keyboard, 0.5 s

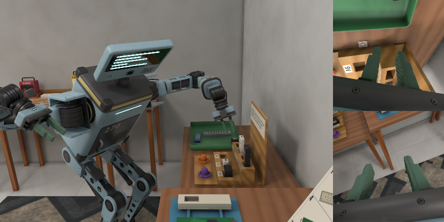R -384 323 871, 77 60 -22, -27 -1 -96, 50. L 300 535 1352, 26 90 -34, 92 -34 -19, 25. Base. Camera 643, -2 29 96, 100 5 0

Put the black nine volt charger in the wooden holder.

L> d39 f15 w64 k7 q15 j19
